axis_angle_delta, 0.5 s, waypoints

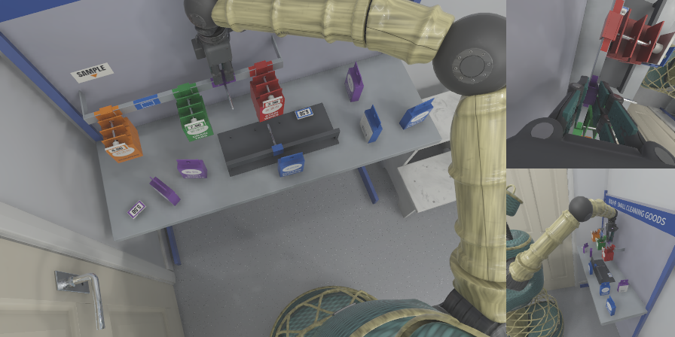R 818 14 270, 0 0 -100, -99 15 0, 19. Camera 257 143 1115, 33 -10 -94, -43 -90 -5

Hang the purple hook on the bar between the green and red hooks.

position: -0.1 0.1 -1.2; rotation: 0.23 0.92 -0.32 0.2; gripper: 1.5
